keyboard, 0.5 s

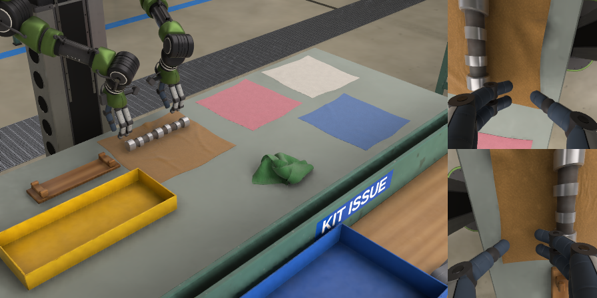R -310 884 1460, 3 100 -4, 68 -5 -73, 35, tips 0 -27 145, 12 25 147, -12 26 146. L -160 879 1610, 6 100 -6, -68 9 73, 24, tips 0 19 143, 12 -21 145, -12 -21 145. Base. Camera 1724, 1 54 84, 100 -2 0

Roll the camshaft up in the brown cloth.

R> a1 f16 i1 j1 thumb 0 -2 0 index 0 2 0 middle 0 2 0 L> a2 f18 s7 i2 j2 z12 thumb 0 6 2 index 0 -5 1 middle 0 -5 1
